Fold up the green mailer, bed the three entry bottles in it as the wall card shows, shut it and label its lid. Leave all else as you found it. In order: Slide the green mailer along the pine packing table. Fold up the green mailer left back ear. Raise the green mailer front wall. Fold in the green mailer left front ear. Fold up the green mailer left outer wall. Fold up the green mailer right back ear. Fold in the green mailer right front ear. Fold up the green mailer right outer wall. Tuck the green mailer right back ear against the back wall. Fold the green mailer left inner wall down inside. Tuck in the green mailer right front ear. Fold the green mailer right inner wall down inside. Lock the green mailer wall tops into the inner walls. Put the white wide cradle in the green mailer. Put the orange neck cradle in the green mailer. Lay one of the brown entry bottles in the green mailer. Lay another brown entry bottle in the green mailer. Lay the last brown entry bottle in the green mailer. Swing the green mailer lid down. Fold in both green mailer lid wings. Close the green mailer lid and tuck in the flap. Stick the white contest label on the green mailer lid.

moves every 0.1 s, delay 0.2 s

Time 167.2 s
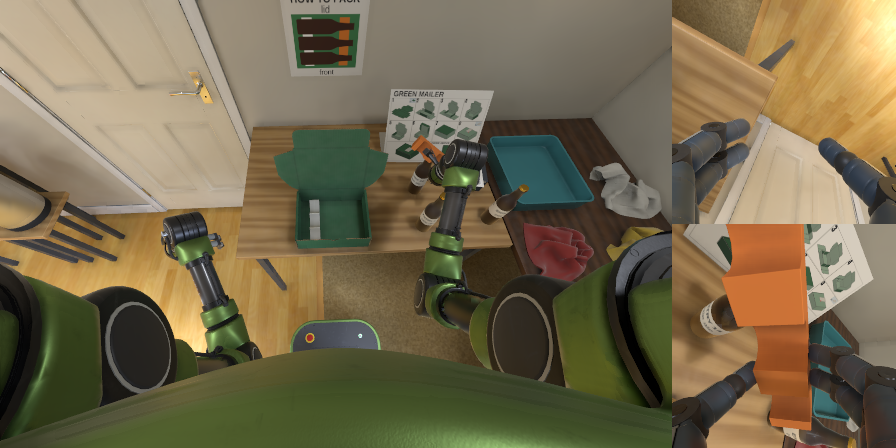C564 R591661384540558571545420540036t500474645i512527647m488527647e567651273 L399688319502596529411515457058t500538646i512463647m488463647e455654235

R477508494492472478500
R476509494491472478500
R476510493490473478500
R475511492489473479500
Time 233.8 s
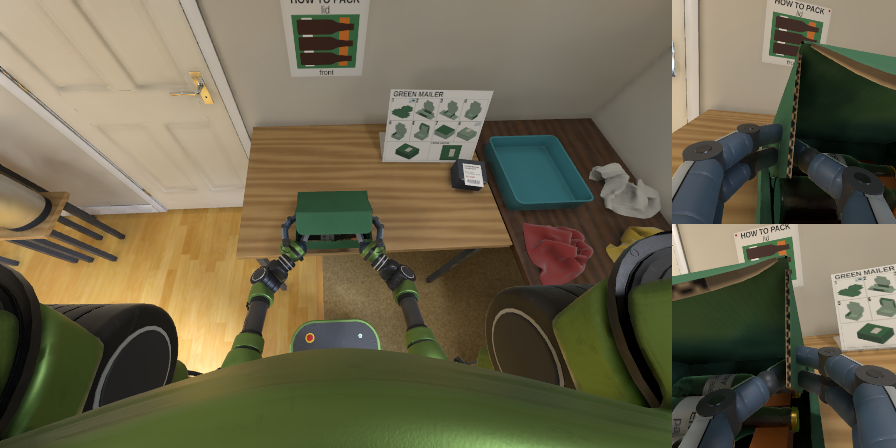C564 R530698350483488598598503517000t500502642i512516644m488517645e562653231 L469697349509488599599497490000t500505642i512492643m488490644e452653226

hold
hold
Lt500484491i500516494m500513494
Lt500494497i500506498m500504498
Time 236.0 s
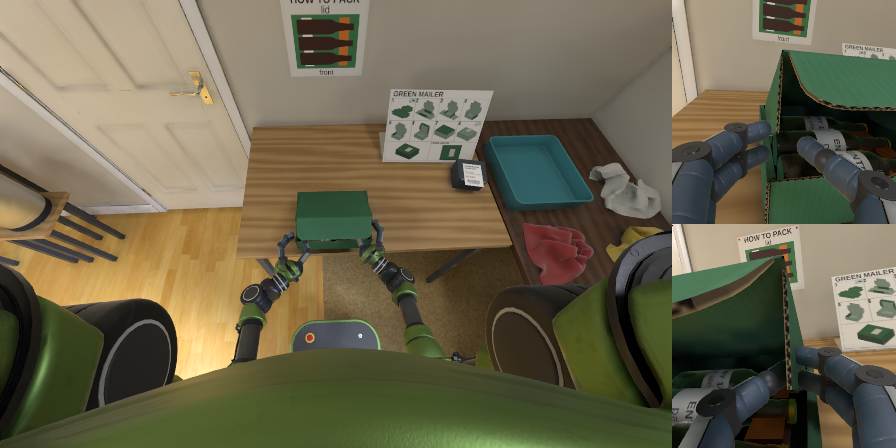C564 R530698350483488598598503518000t500502642i512516644m488517645e562653232 L470696331517516597598503482022t500520645i512481646m488481647e456646203

L500467477464504512500
L503454487467504510500
L509446501472503508500
L519448523478503505500
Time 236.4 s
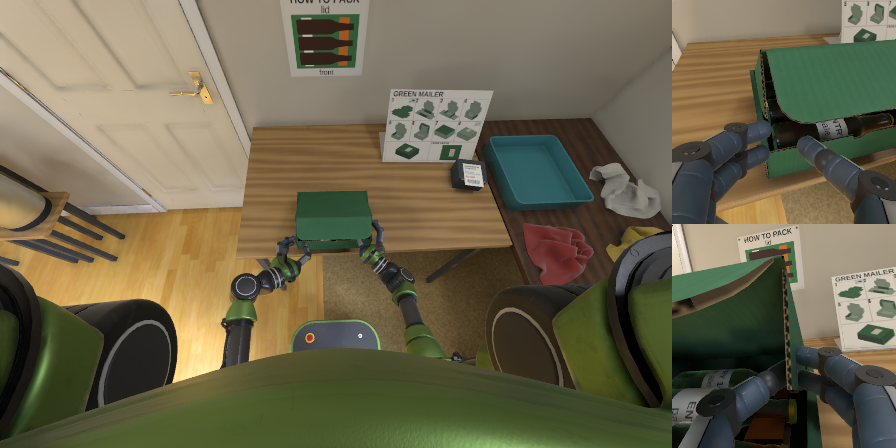C564 R530698350483488598598503518000t500502642i512516644m488517645e562653232 L471688324519555582596507474022t500520645i512481646m488481647e455644199

L528456539483502503500
Rt500523482i500478492 L535469552485501501500
L540481558487501501500
L544495559487500501500
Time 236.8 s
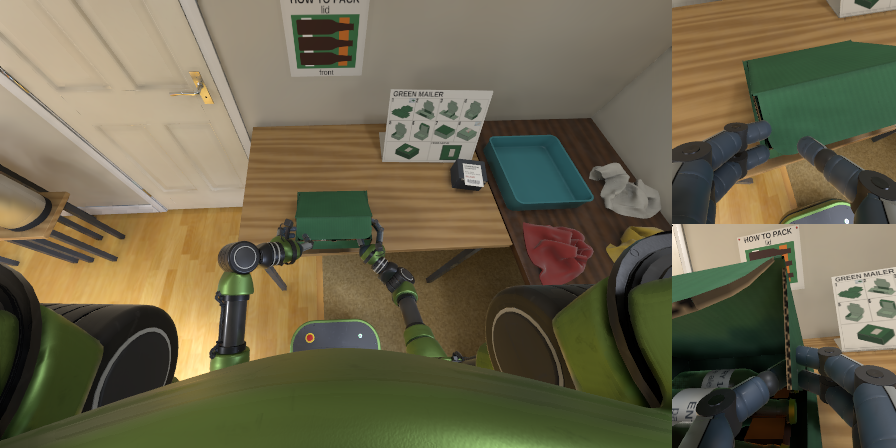C564 R530698350483488598598503518000t500502642i512516644m488517645e562653232 L476672331517574565595505469022t500520645i512481646m488481647e450652221

L545507555487500501500
L538518541488499501500
L529525524491499501500
L517530504
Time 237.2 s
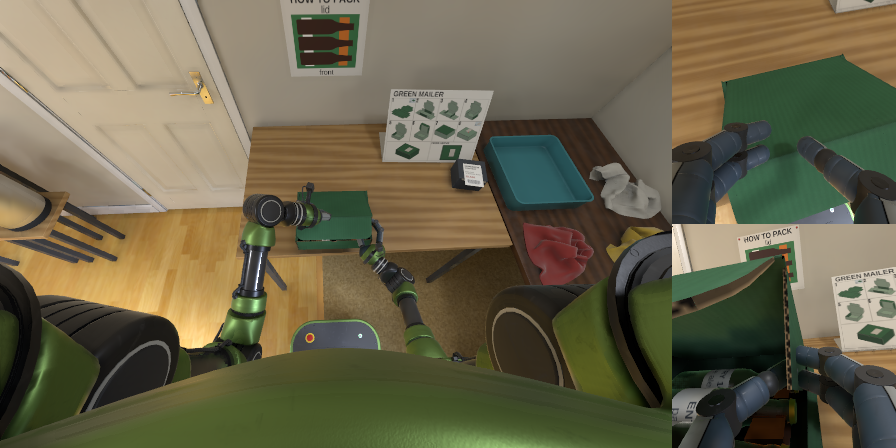C564 R530698350483488598598503518000t500502642i512516644m488517645e562653231 L491671351516584552595501469022t500520645i512481646m488481647e453654249

L509529491498500500500
L503522489
hold
L501508495
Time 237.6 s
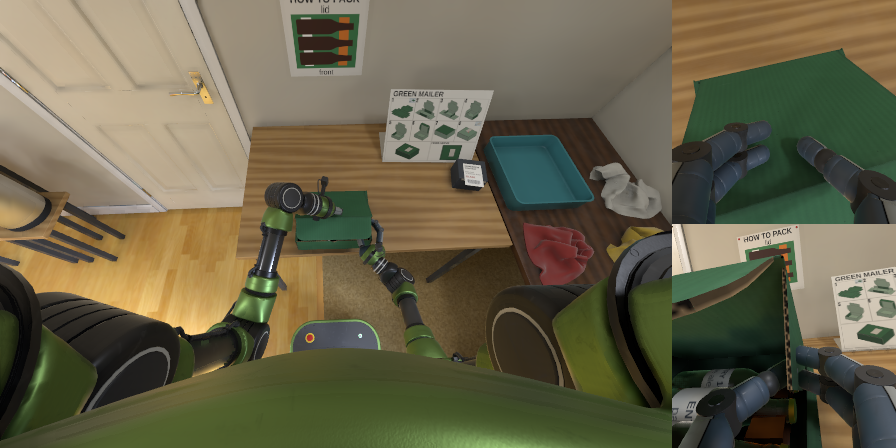C564 R530699349483489598598503517000t500502642i512516644m488517645e562653231 L495679351515586549595500470022t500520645i512481646m488480646e453654249

hold
hold
Rt500512492i500489497m500492497 Lm500501501
Rt500499500i500499500m500499500
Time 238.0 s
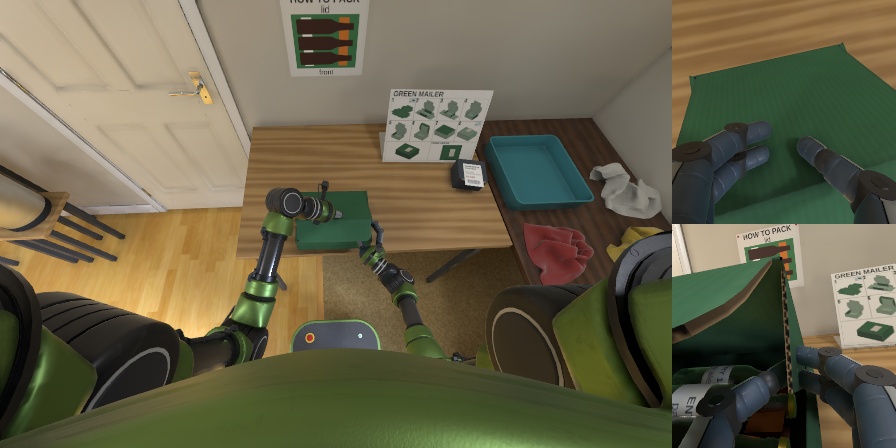C564 R530700349483489598598503518000t500502642i512517644m488518645e562653231 L495680351515586549595501470022t500520645i512481646m488480646e453654249

Rt500499500i500501500m500501500
Rt500498500i500502500m500502500 Lm500501501
Rt500497500i500502500m500504500
Rt500489501i500505500m500506500
Rt500483502i500506501m500506500
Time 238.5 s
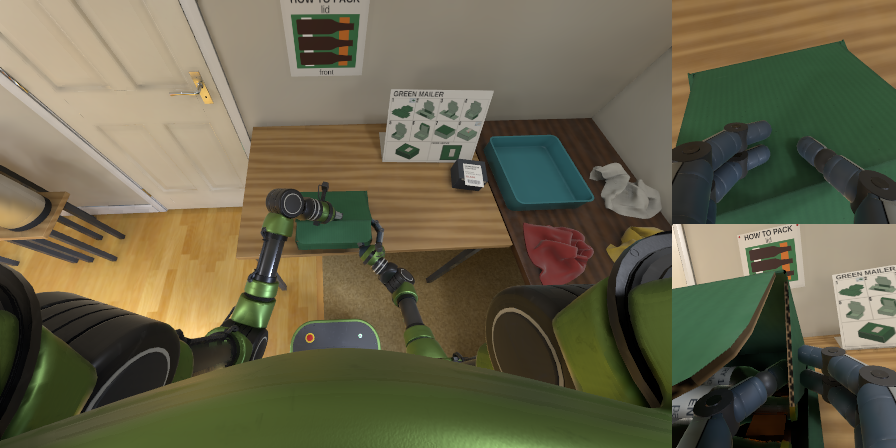C564 R530699350482489598598503518006t500498642i512521645m488522646e562653231 L495681351515586548595500470021t500520645i512481646m488481647e453654249

Rt500485503i500506502m500506501
R504502492t500490502i500504501
R507504476i500499500m500499500
R507504458500498500500i500496500m500495500
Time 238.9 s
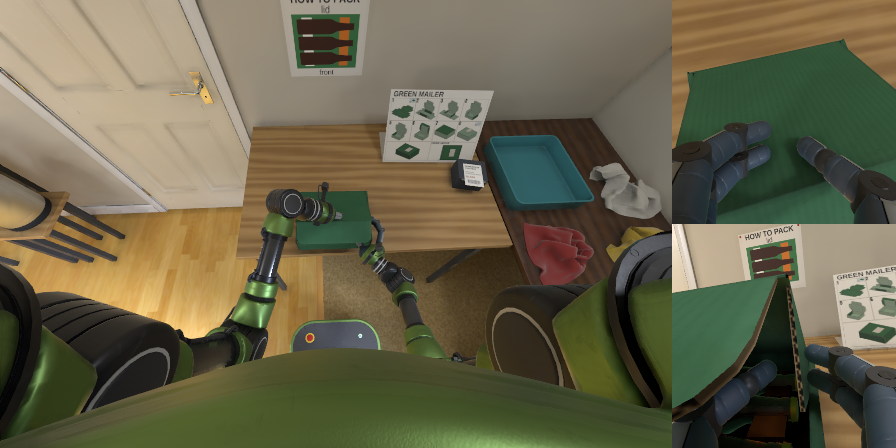C564 R530699349482489598598503518028t500483645i512527647m488528646e562653231 L495681350515586548595500470021t500520645i512481646m488481647e453654248

R503502445499496500500t500499500i500494500m500493500
R493498440498492500500t500499500i500494500m500493500
R482494441497488500500
R471486448496483500500
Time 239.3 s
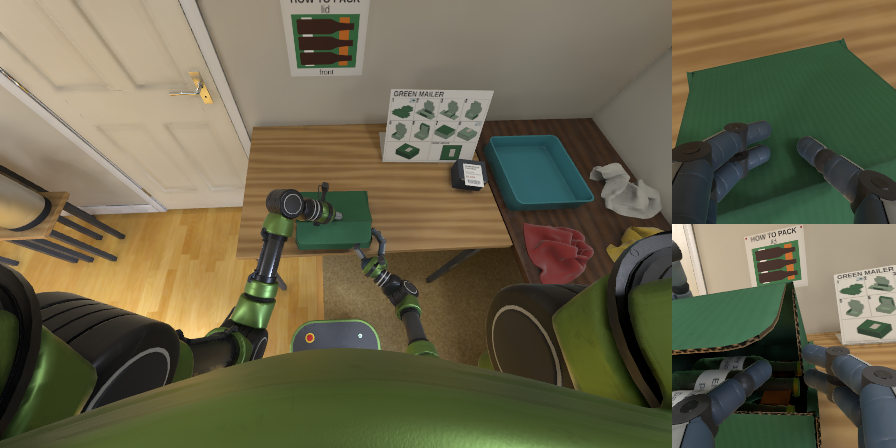C564 R529699334478490597597503522024t500481645i512522646m488522646e562650218 L495681350515586548595500470021t500520645i512481646m488481647e453655248

R463477458495479499500 Lm500500499
R459466472494478498500
R457458487493479497500
R460454504490486494500
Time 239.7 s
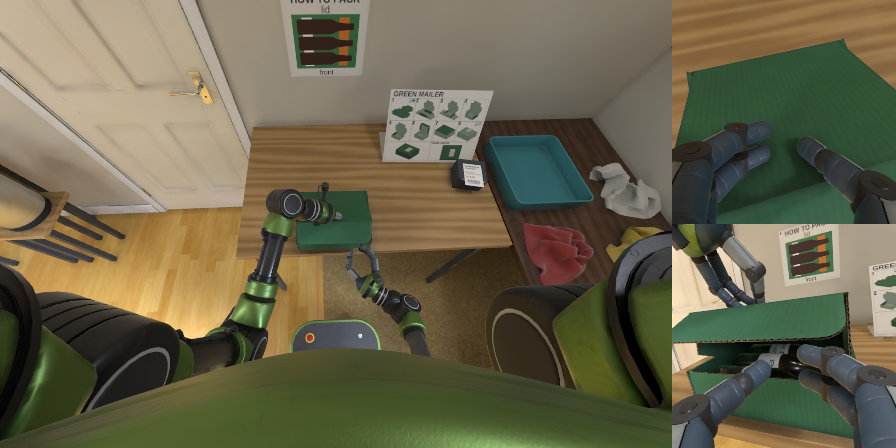C564 R515691318456498590590504544022t500480645i512519646m488519646e565645206 L496681351515586548595500469022t500520645i512481646m488481646e453655249

R467455521486495490500
R479467531486503488500
R491487532490506491500
R498510527494506495500
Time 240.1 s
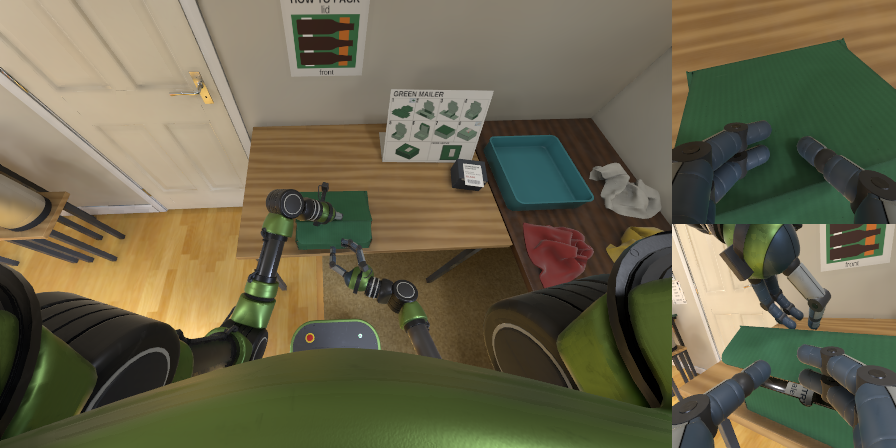C564 R503678324451516586587501549022t500480645i512519646m488519646e574644206 L495681350515586548595500470022t500520645i512481646m488481646e453655249

R501527520
R501533517
R502533517
R502531515m500500501 L502505498
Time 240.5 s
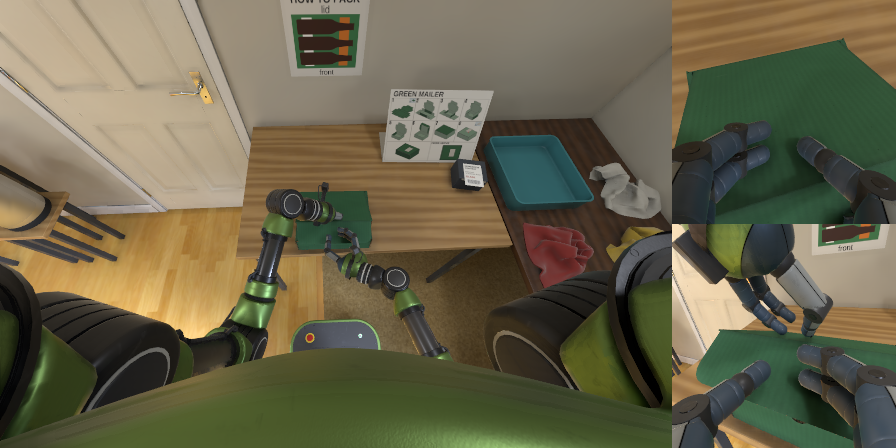C564 R503684330455520587589500546022t500480645i512519646m488519646e574647212 L495681350515586548595500470022t500520645i512481646m488481646e453654249

R502529509 L502512494
R502529502 L502519491
R502528498m500504502 L501522490
R502528496 L501523490
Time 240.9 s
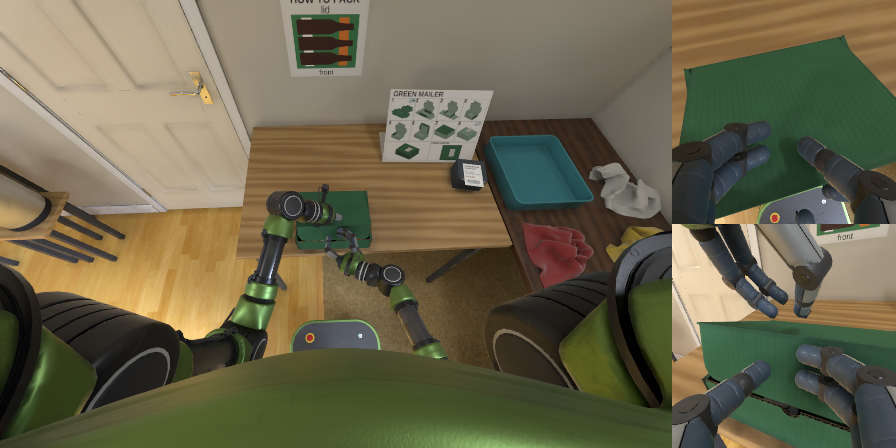C564 R502694333455520587589500546019t500480645i512517645m488516646e572649217 L496685349515586548595500469022t500520645i512481646m488481646e453655247

R502528496i500502502m500505502 L501524491
R503523497 L502523492m500500501
R503515499i500502501m500506502
R503508501i500503501 L501522492
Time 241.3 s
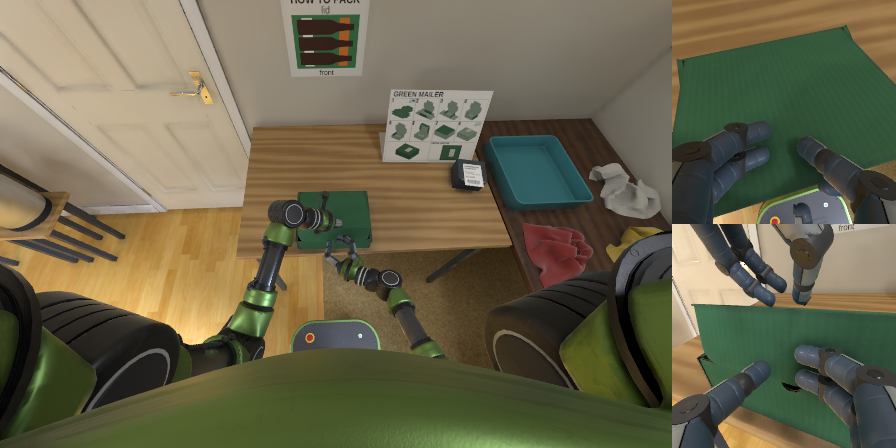C563 R503702331455520587589500546019t500480645i512517646m488516646e571650220 L496687348515585551595502469022t500520645i512481646m488480644e452655244

R502505503i500504502m500508503 Lm500501503
Ri500505502m500510504
Ri500506502m500511504 Lm500502504
Rm500512504 L500519494
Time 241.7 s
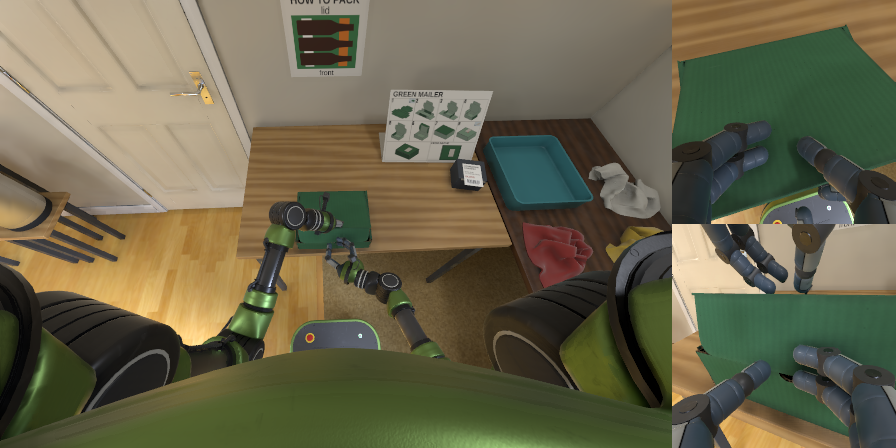C563 R503703331455520587589500546018t500480645i512517646m488514645e571650220 L496688348514584552595503469022t500520645i512481646m488480644e452655244

Ri500506502m500513504 L501514496m500502504
R502502506i500506502m500514504 L502508499m500502504
R502499506i500507502 L503501503
R502495507m500515504 L503496505m500501503
R503493509m500515504 L503496506
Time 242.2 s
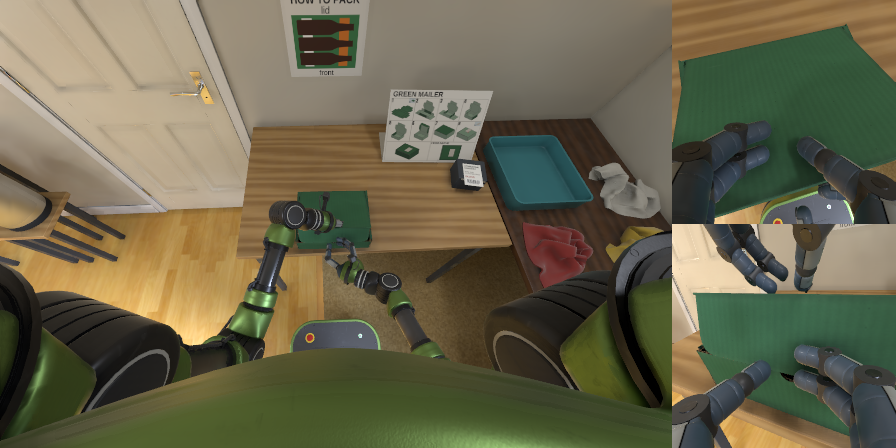C563 R503703331455520587589500546019t500480645i512518646m488515645e572650220 L496687348514585550595502469022t500520645i512481646m488481647e452655245

R503493511m500513503
Rm500508502 Lm500500498
Ri500502500m500505501
Rm500503501 Lm500500497
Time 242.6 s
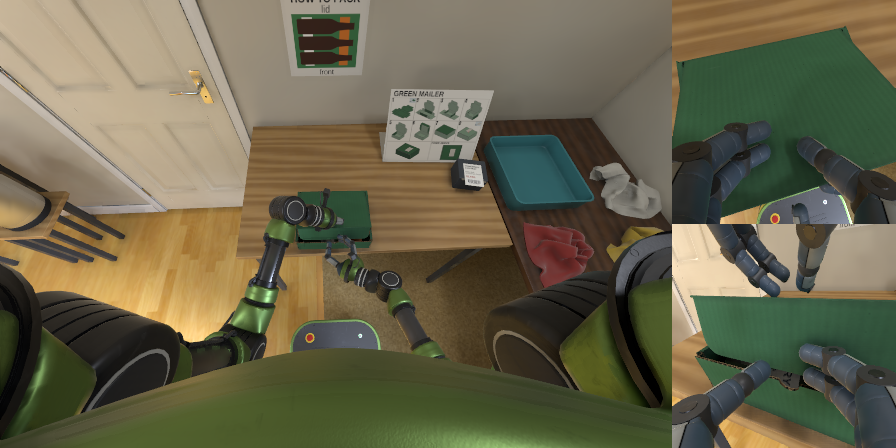C564 R503700332455521587589501546026t500480645i512521647m488526649e571650219 L496685349515586548595500469021t500520645i512481646m488481649e453655246

Rm500501500 Lm500499498
Ri500501500m500501500
Ri500500499m500499500 Lm500499500
Ri500499500m500498499
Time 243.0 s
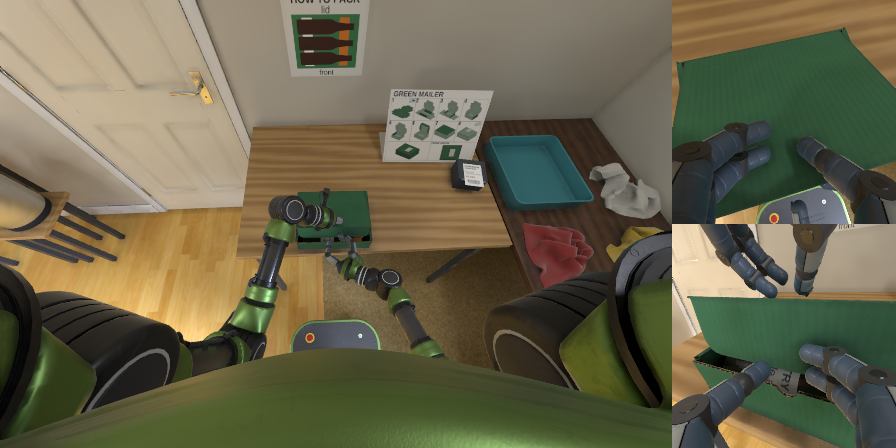C564 R503700332455521587589500546026t500480645i512521647m488525648e571650219 L496685349515586548595500470022t500520645i512481646m488481646e453655246

Rm500497499
Ri500499500m500497499 L501504498
Ri500499500m500497499 L501509496
R502501500 L501514494
R502501498m500498500 L501519493
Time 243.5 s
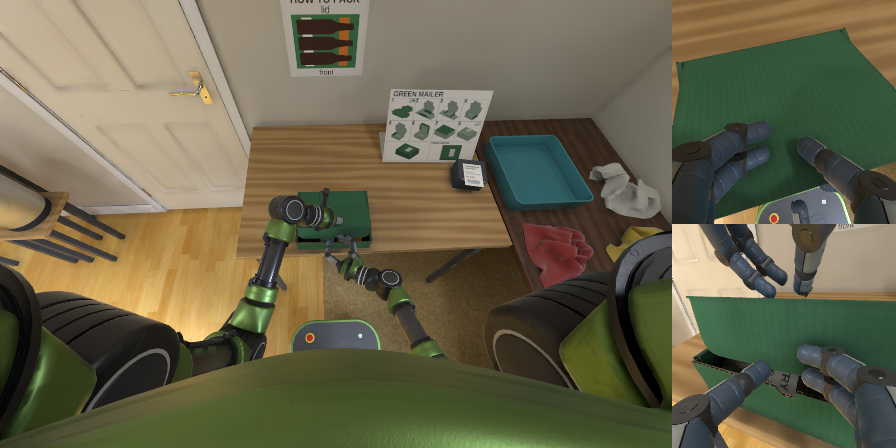C564 R503700332455521587589500545022t500480645i512519646m488521647e571650219 L496686349515586548595500470022t500520645i512481646m488481646e453655246

R502501497i500502501 L501517494
Ri500503502m500500501 Lm500500501
Ri500504502 Lm500500501
hold
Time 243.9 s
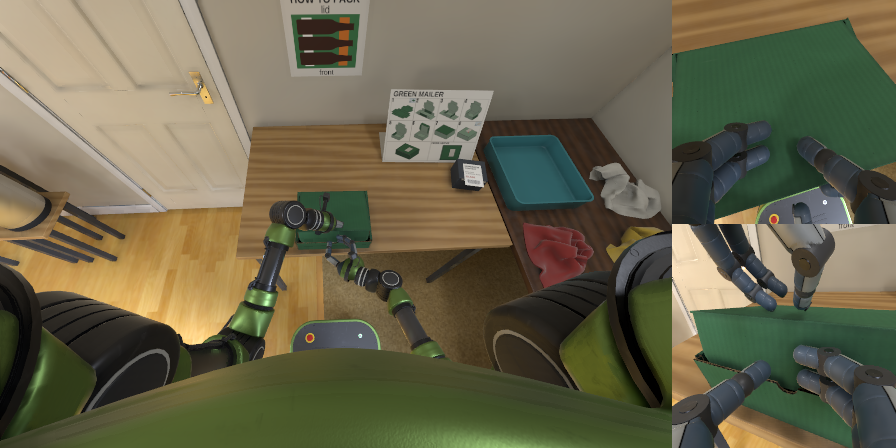C564 R503700331455521587589501546020t500480645i512517646m488518646e572650219 L496690347515586548595500469022t500520645i512481646m488481646e452655244

Ri500504502m500502501
Ri500505501
R503500501t500496500i500509501m500506500
R505499496t500491500i500516501m500513500
R510497488i500517501m500514500 L502505498
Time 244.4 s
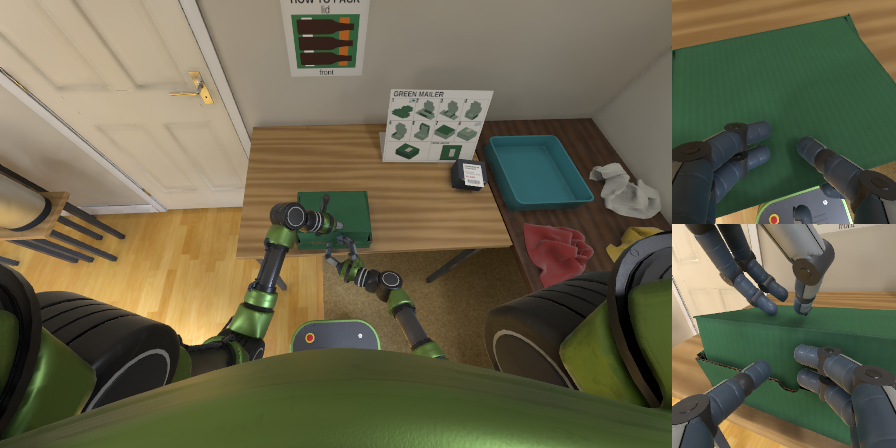C564 R503700331455521587589500546022t500479645i512518646m488519647e572650219 L496691347515586548595500469021t500520645i512481646m488481647e452655244

R519495475502499500500i500516501m500512500 L502512497
R528495467504497500500i500508500m500503500 L502520495
R534498478509493499500i500498500m500498500 L501523495
R536503496513488500500i500494499m500496500 L501521495
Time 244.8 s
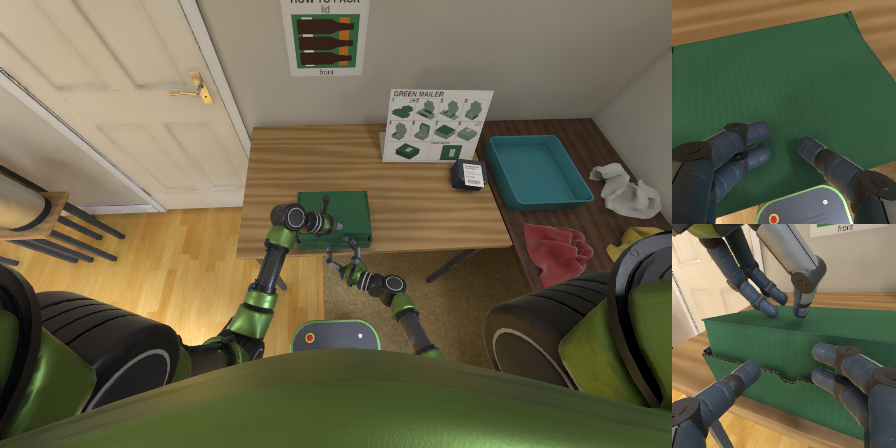C564 R508698323454519587588499547045t500471645i512535647m488532647e571647211 L496694346515586548595500470021t500520645i512481646m488481647e452655242

R539508512517485499500 L501519496
R549509518518484498500i500496500 L501518498
R559507518518486495500i500498500 L502519499
R567505519516490491500 L502517499
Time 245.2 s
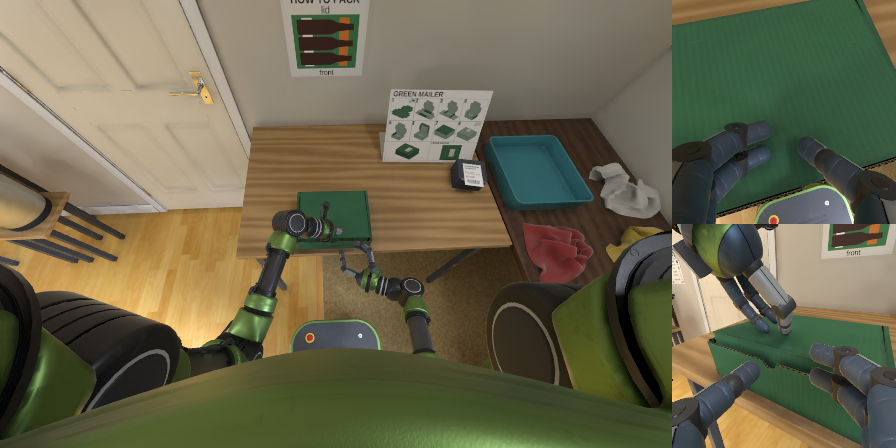C564 R519699325442506581581490558040t500471645i512529646m488529647e557650218 L496699345515586548595500470021t500520645i512481646m488481647e452655241

R570503520514495486500 L502513499
R569502524511500483500 Lm500499500
R567502528509504480500
R565501531506506479500
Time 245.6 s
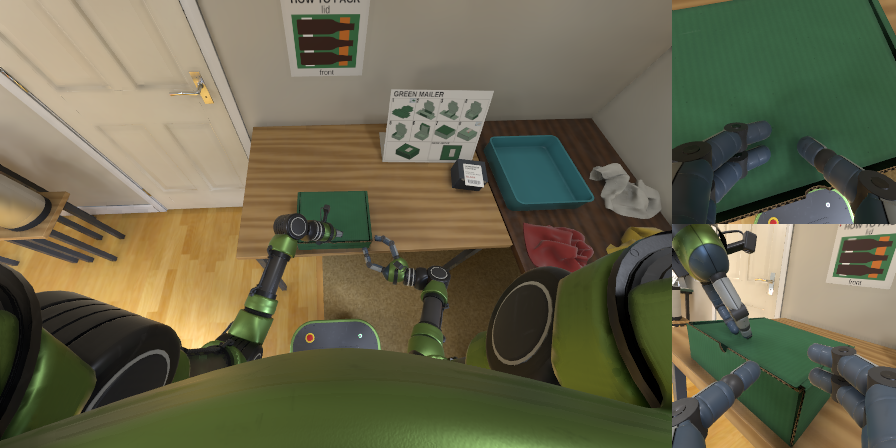C564 R540700331436500577573470561040t500471645i512528647m488528647e555654235 L496703345515586549595501470021t500520645i512481646m488482646e451655241

R565501533505508478500 L501504498m500499502
R564499534504509478500 L501489498
R563499534503510478500 L502472498m500498502
R562498534502511477500 L502455499
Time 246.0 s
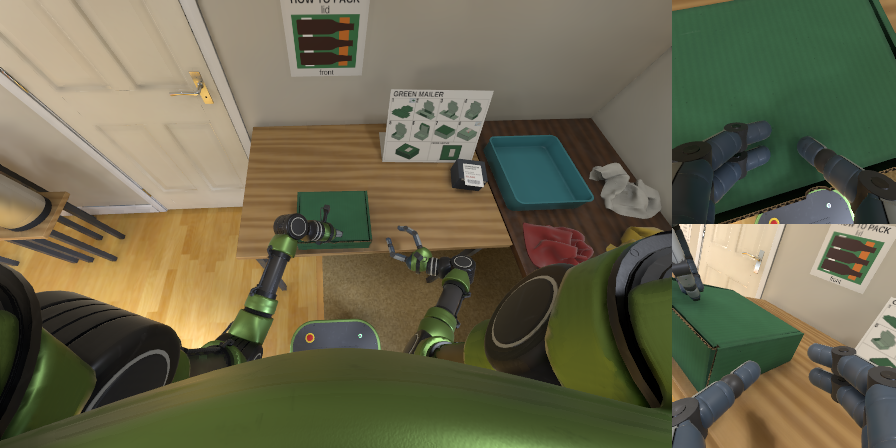C564 R564700342444510582566446552040t500471645i512528647m488528647e559655243 L496701344515586548595500469022t500520645i512481646m488481647e451655240

R562497534502512477500 L502450499m500500499
R562496534502513478500 L501463498m500501499
R561497535501513478500
R561497535501513478500
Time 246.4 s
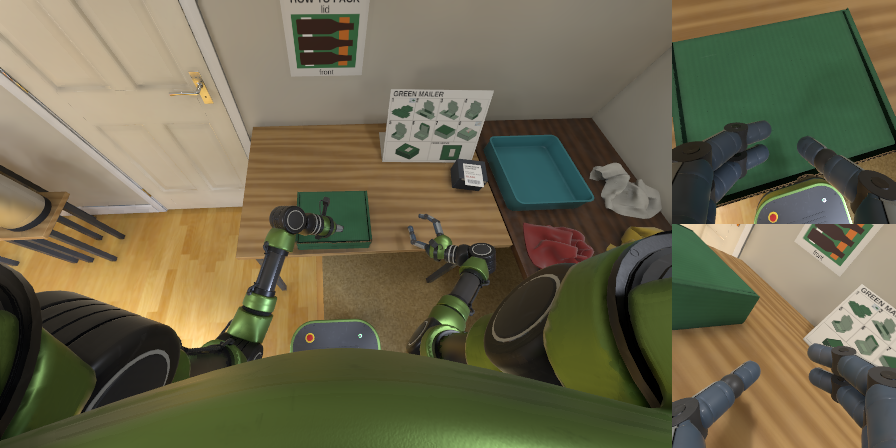C564 R585698354460521589557429542040t500471645i512528647m488528647e564655250 L496687344515586548595500469022t500520645i512481646m488481646e451655242

R560496535501514478500
R560495534501514478500
R560495534501514478500
R561494534501514478500
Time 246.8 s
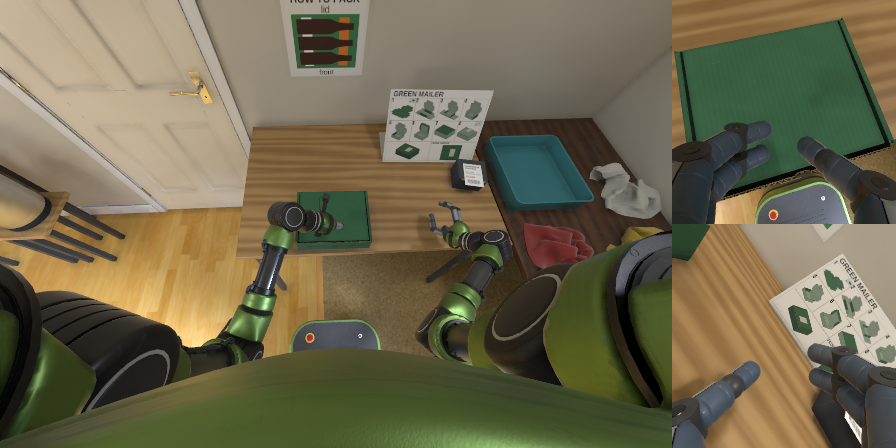C564 R605697366480527594542416533040t500471645i512528647m488528647e570654256 L496686344515586548595500470022t500520645i512481646m488481646e451655242

R561494534501514478500
R561493533501515478500
R561493533501515478500
R561492532501515477500
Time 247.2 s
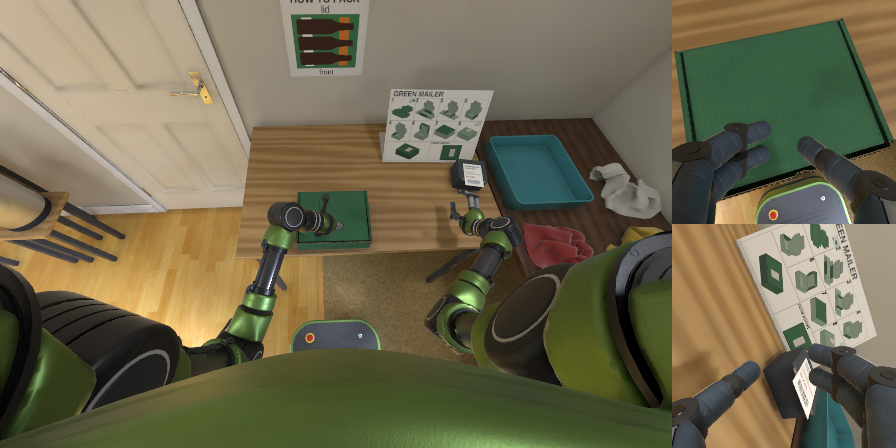C564 R623694376499528596527408527040t500471645i512528647m488528647e576652263 L496686344515586548595500470022t500520645i512481646m488481646e451655242

R557491530501513478500
R541494521501510484500
R523497511
hold
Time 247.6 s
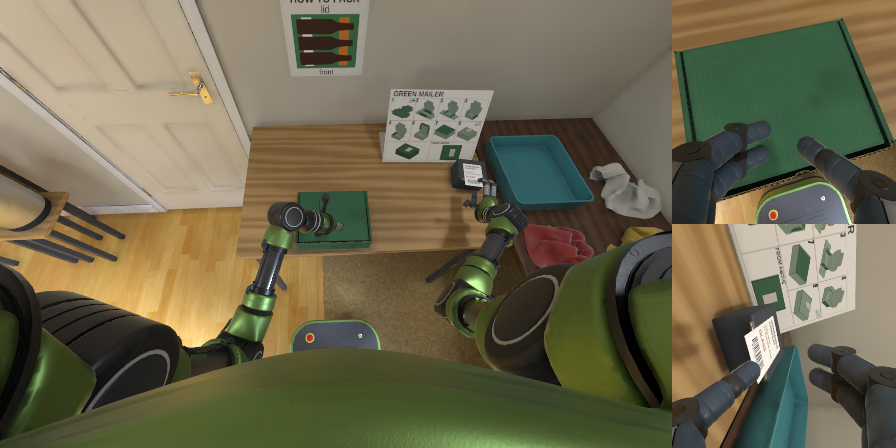C564 R643691386521524595506403523040t500471645i512528647m488528647e582649271 L496686344515586548595500470022t500520645i512481646m488481646e451655241

hold
hold
R501503500
R501506500 L502503500
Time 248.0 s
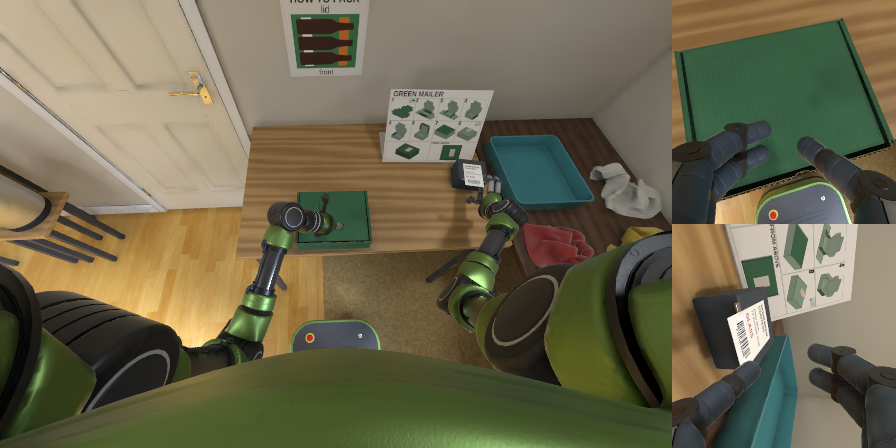C564 R644690387522524595505403523040t500471645i512528647m488528647e583649272 L496686344515586548595500470022t500520645i512481646m488481646e451655241

R501512500e491512495 L502509500e499509497
R501519500e491521494 L502517500e499517497
R501524500e491527494 L501523499e499524497
R502521500e491525494 L501520499e499521497
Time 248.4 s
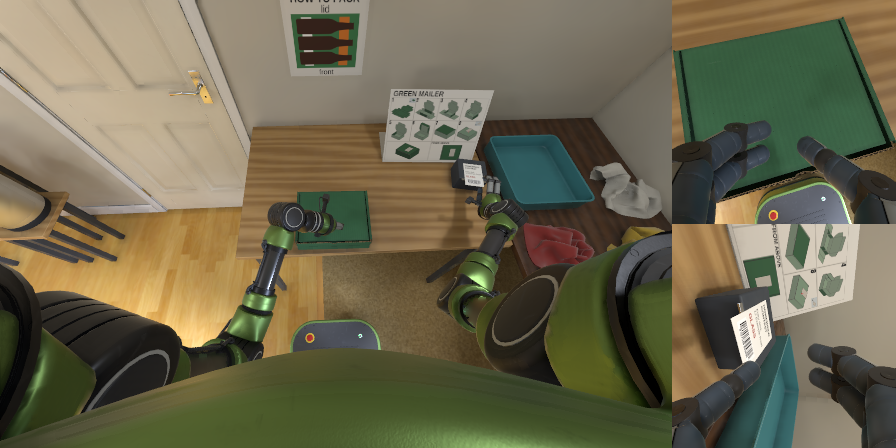C564 R643691387522524595505403523040t500471645i512528647m488528647e582649272 L496686344515586548595500470022t500520645i512481646m488481646e451655241

R502514500 L501513499
hold
hold
hold
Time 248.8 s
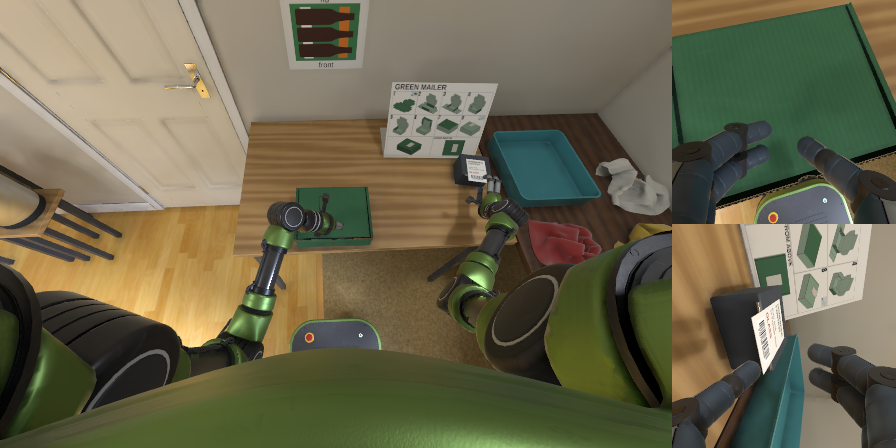C564 R643690387522524595505403523040t500471645i512528647m488528647e582649272 L496686344515586548595500470022t500520645i512481646m488481646e451655241

R503519509507495499500t500505500i500495500m500495500
R505534518514492498500
R507537524514492498500t500501500i500499500m500499500 L502501500
R509528526509496498500t500507498i500494498m500494498
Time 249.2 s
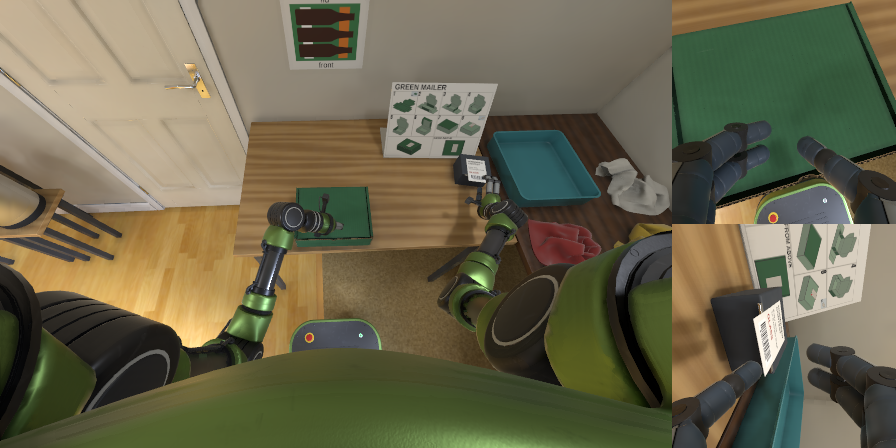C564 R644694390518517597504402517033t500475645i512525646m488525647e585647275 L496686344515586548595500470022t500520645i512481646m488481646e451655242

R509517527t500501500i500499500m500499500
R507512526t500507498i500495499m500494499
R505508519t500511497i500491498m500491498
Rt500498501i500501501m500501501
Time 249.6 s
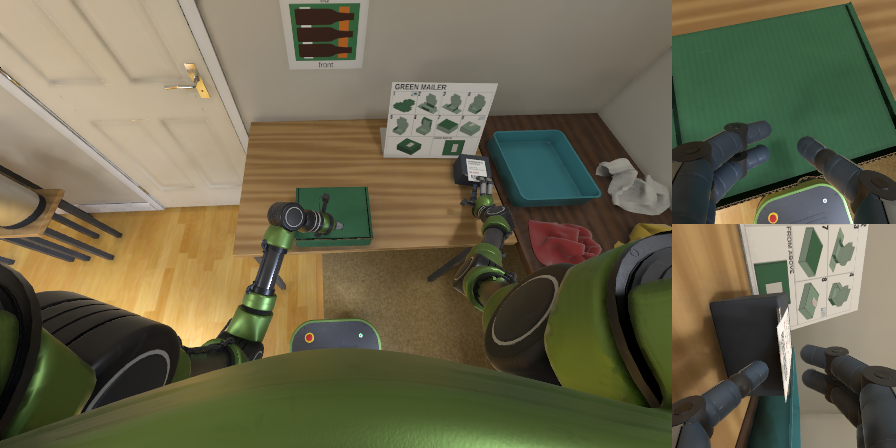C564 R645701399515509598501400509024t500480644i512521646m488521646e593641285 L496686344515586548595500470022t500520645i512481646m488481646e451655241

Rm500504501
hold
hold
hold
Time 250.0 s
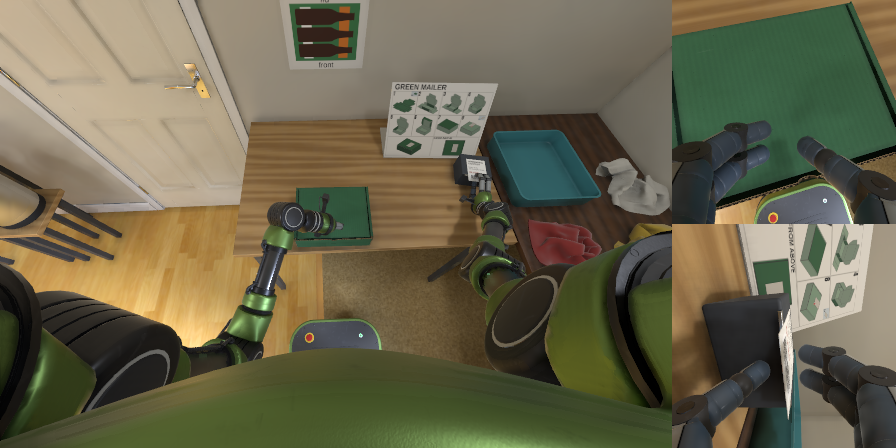C564 R646701400515510598501400509027t500477645i512522647m488522646e594638288 L496686344515586548595500470022t500520645i512481646m488481646e451655241

Rt500499500
hold
R502505502
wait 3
Rt500504500i500496500m500496500
Rt500505500i500495500m500495500
Ri500495500
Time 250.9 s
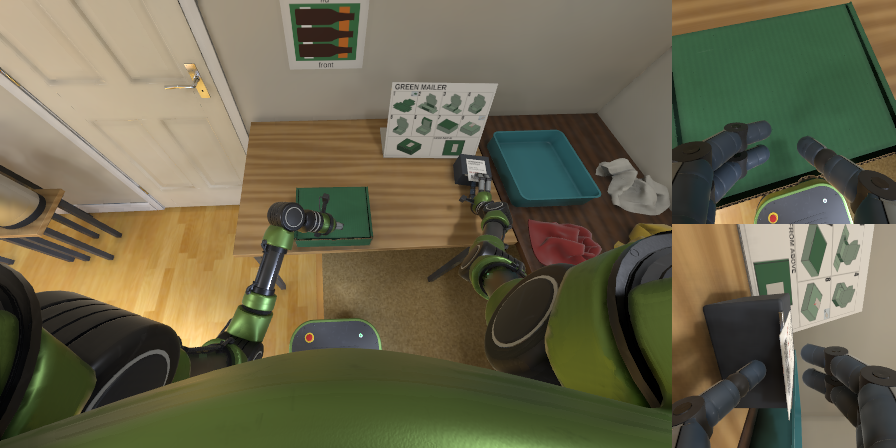C564 R645702400515510598501400510028t500477645i512522647m488522646e594638288 L496686344515586548595500470022t500520645i512481646m488481646e451655241

Rt500505500i500495500m500495500
Rt500505500i500495500m500495500
Rt500505500i500495500m500495500
Rt500505500i500494500m500495500
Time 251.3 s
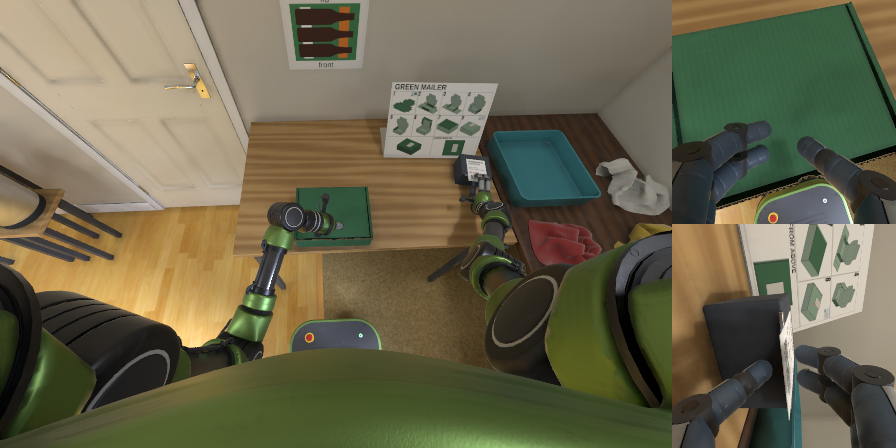C564 R645702400515510598501400510016t500483645i512516647m488516647e594638288 L496686344515586548595500470022t500520645i512481646m488481646e451655241

Rt500505500i500494500m500495500
Rt500505500i500494500m500495500
Rt500505500i500494500m500495500
Rt500505500i500499499m500495500
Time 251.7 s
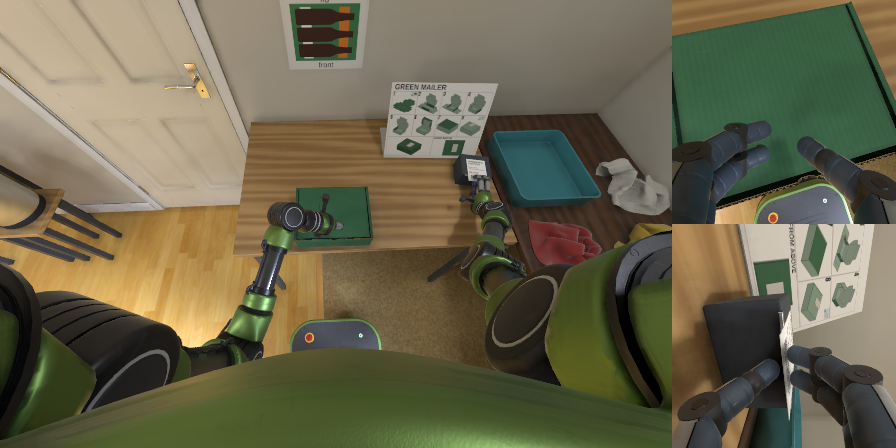C564 R645702400515510598501400510004t500489645i512510647m488510647e594638288 L496686344515586548595500470022t500520645i512481646m488481646e451655241

Rt500503500i500498499m500497500
R503505501t500506497i500492497m500494497
Rt500517489i500483492m500485492
Rt500527481i500475486m500477486
Rt500528480i500474485m500476486
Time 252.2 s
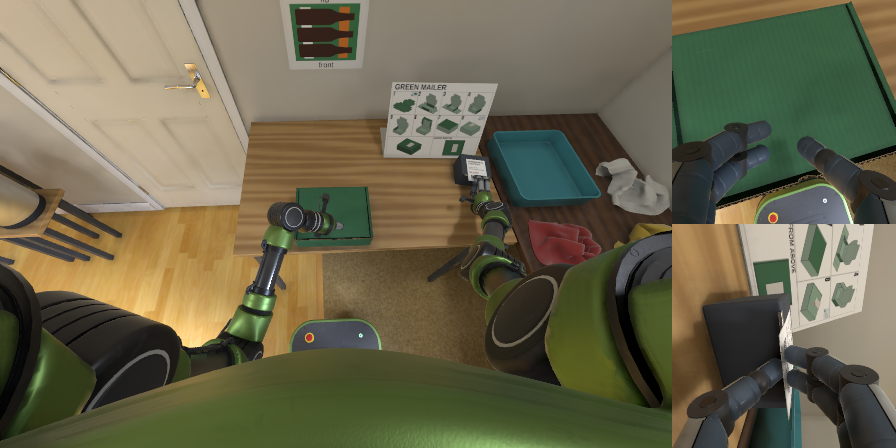C564 R645701400515510598501400509000t500493645i512508647m488508647e595638289 L496686344515586548595500470022t500520645i512481646m488481646e451655241

Rt500527482i500475486
hold
hold
R501503492 Lt500504500i500496500m500496500
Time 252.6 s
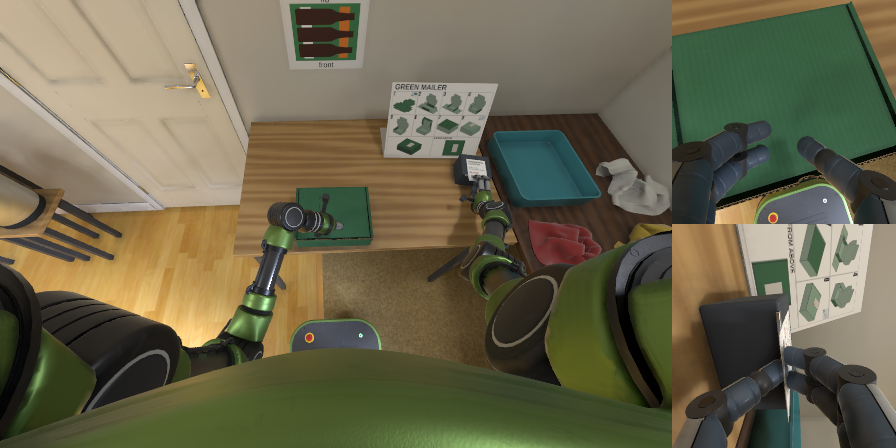C564 R646701401515509598501400509000t500495643i512506646m488506646e595638289 L496686344515586548595500470022t500520645i512481646m488481646e451655241

R500498485
R498492474
R498484467
R497475463t500524484i500475485
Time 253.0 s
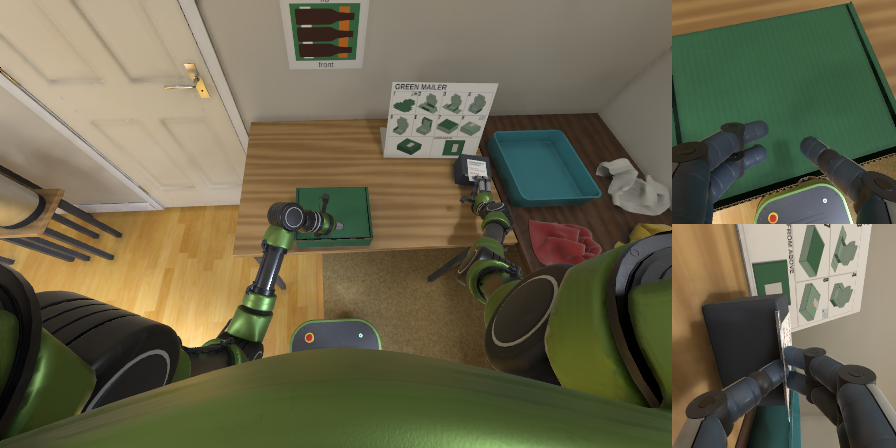C564 R645699395515510598501400510000t500496642i512506646m488506645e591642283 L496686344515586548595500470029t500524645i512477646m488477646e451655241

R496468462499499500500
R496458462495499500500
R492452464492499500500 L501501501499500500500
R476460473492500500500t500523486i500474485 L500500505497499498500
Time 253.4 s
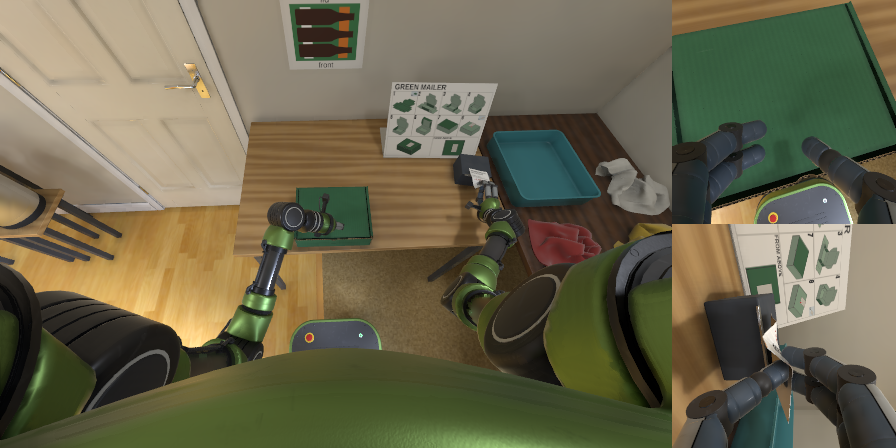C564 R643687383515513598501401513000t500497642i512506646m488506645e583649270 L496686344515586548595500470029t500524645i512477646m488477646e451655241

R456475482494499500500 L498500509495498495500
R440487490496499500500 L496499513493498493500
R434492493496498501500 L496499515492498492500
R432494494496498501500 L496498515492498492500
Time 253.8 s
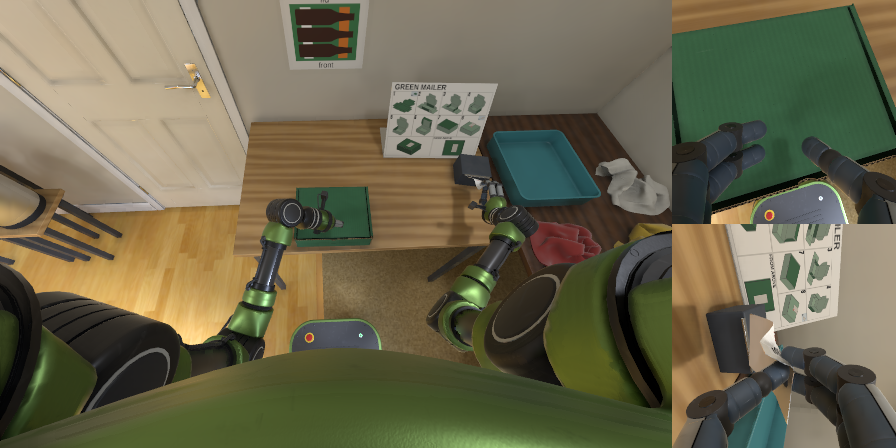C564 R628678377514521597501402521000t500497642i512506646m488505645e573653260 L495686347520588543596493471029t500524645i512477646m488477646e452655245

R433495493496498501500 L496499514491498492500
R433496493497497501500 L495499514491498492500
R433497492497497501500t500520489m500480489 L495498514491498491500
R433497492497497501500t500520488 L495498514492498491500
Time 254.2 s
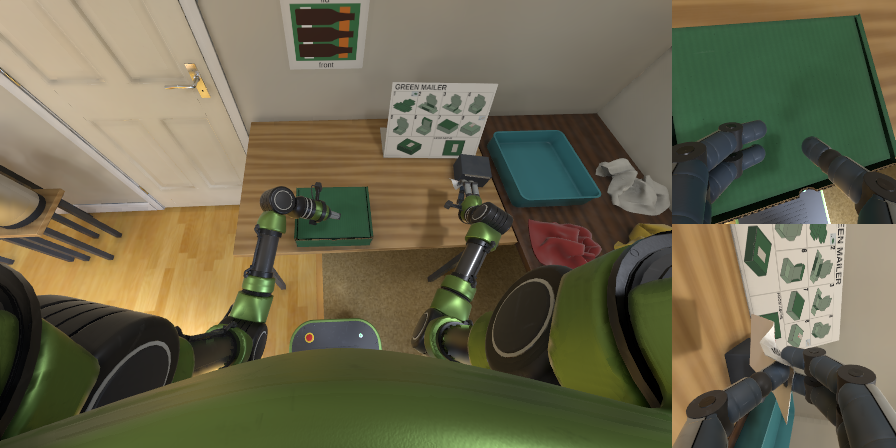C564 R608676375513525596502403525000t500497642i512506646m488505645e564655251 L494685351526590536595482474029t500524645i512477646m488477646e453654252

R433497491496497500500i500475485 L495498514492498491500
R433497491496497500500t500515492i500479488m500484491 L494498515492498492500
R433497491496497501500t500518490i500476486m500482490 L494498514491498492500
R433498490497496501500t500521488i500474484m500479488 L494498514491498492500
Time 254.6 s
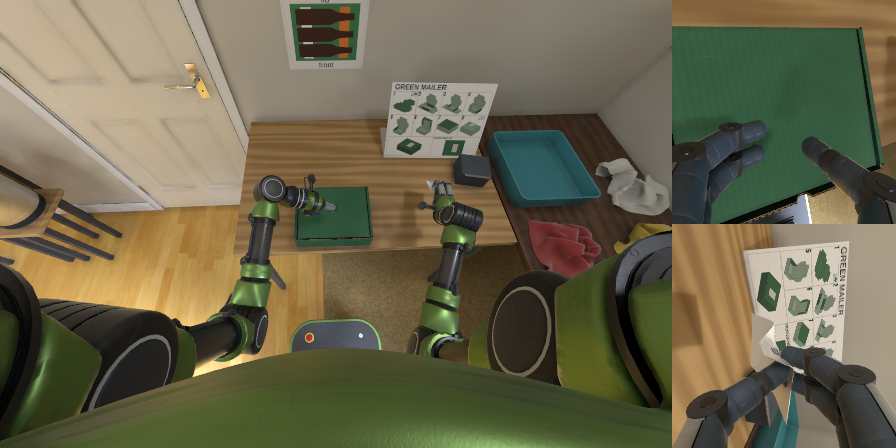C564 R582675372510530595501405530000t500496642i512506646m488505645e561655242 L492684357536589527593469479029t500524645i512477646m488477646e453653259

R433498489497496501500t500522487i500473484m500478488 L494498514491498491500
R434498488497496501500i500473483 L494498514492498491500
R434498487497496501500 L494497513492498491500
R434498487498496501500 L493498513492498492500
